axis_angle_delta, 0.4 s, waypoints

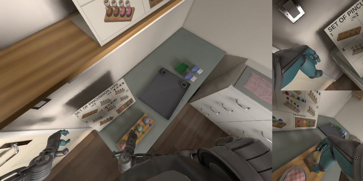R 151 42 82, 0 -1 -100, 78 -63 1, 56, tips 13 10 124, 25 80 126, 7 82 125, -11 43 56. L 296 428 209, 0 2 -100, -96 -28 -1, 29, tips 15 -25 124, 24 -69 125, 6 -69 126, -10 -40 66. Base. Head -19 69. Camera 213 -18 871, 34 -12 -93, -33 -94 0

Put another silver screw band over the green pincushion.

right position: 0.0 0.0 0.0; rotation: 0.10 0.04 -0.99 0.2; gripper: 6.6; thumb: 0.1 -0.5 0.0; index: 0.0 0.7 0.0; middle: 0.0 0.5 0.0; ring: 0.1 -0.2 0.9
left position: 0.0 0.0 0.0; gripper: 2.9; thumb: 0.0 0.0 0.0; index: 0.0 0.0 0.1; middle: 0.0 0.0 0.0; ring: 0.0 0.0 0.0
base: 0.0 0.0 0.0
head: 0.1 0.0
